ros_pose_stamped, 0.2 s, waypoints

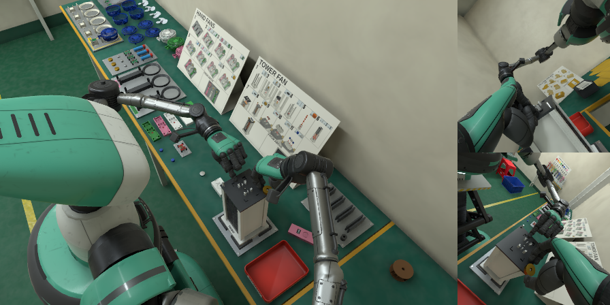R 426 -87 253, 2 0 -100, -17 99 0, 30, tips 15 24 124, 24 69 125, 6 69 125, -10 40 66, -22 40 59. L 378 0 239, 0 -71 -71, 2 71 -71, 0, tips 21 -44 80, 17 -51 125, 6 -43 75, -10 -40 66, -22 -39 60. Base. Camera 117 -419 985, 31 53 -79, 83 -55 -4
right_pose: {position: {x: 0.4263, y: -0.0866, z: 0.2528}, orientation: {x: -0.086, y: 0.996, z: 0.001, w: 0.012}}
right_gripper: {position: 0.0295}
right_thumb: {thumb_x: 0.0155, thumb_y: 0.0242, thumb_z: 0.1244}
right_index: {index_x: 0.0236, index_y: 0.0687, index_z: 0.1253}
right_middle: {middle_x: 0.0065, middle_y: 0.0687, middle_z: 0.1252}
right_ring: {ring_x: -0.0100, ring_y: 0.0404, ring_z: 0.0658}
right_little: {little_x: -0.0218, little_y: 0.0399, little_z: 0.0587}
left_pose: {position: {x: 0.3779, y: -0.0005, z: 0.2390}, orientation: {x: 0.008, y: 0.924, z: -0.383, w: 0.005}}
left_gripper: {position: 0.0000}
left_thumb: {thumb_x: 0.0214, thumb_y: -0.0443, thumb_z: 0.0804}
left_index: {index_x: 0.0166, index_y: -0.0510, index_z: 0.1254}
left_middle: {middle_x: 0.0061, middle_y: -0.0434, middle_z: 0.0747}
left_ring: {ring_x: -0.0097, ring_y: -0.0404, ring_z: 0.0662}
left_little: {little_x: -0.0220, little_y: -0.0389, little_z: 0.0599}
base: {forward: 0.0000, left: 0.0000, turn_left: 0.000}

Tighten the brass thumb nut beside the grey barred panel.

right_pose: {position: {x: 0.4254, y: -0.0863, z: 0.2508}, orientation: {x: -0.316, y: 0.949, z: 0.003, w: 0.008}}
right_gripper: {position: 0.0278}
right_thumb: {thumb_x: 0.0146, thumb_y: 0.0260, thumb_z: 0.1244}
right_index: {index_x: 0.0236, index_y: 0.0693, index_z: 0.1253}
right_middle: {middle_x: 0.0065, middle_y: 0.0692, middle_z: 0.1253}
right_ring: {ring_x: -0.0100, ring_y: 0.0404, ring_z: 0.0659}
right_little: {little_x: -0.0208, little_y: 0.0389, little_z: 0.0594}
left_pose: {position: {x: 0.3790, y: -0.0020, z: 0.2330}, orientation: {x: 0.007, y: 0.924, z: -0.381, w: 0.004}}
left_thumb: {thumb_x: 0.0215, thumb_y: -0.0441, thumb_z: 0.0802}
left_index: {index_x: 0.0156, index_y: -0.0512, index_z: 0.1244}
left_middle: {middle_x: 0.0062, middle_y: -0.0431, middle_z: 0.0754}
left_ring: {ring_x: -0.0095, ring_y: -0.0399, ring_z: 0.0667}
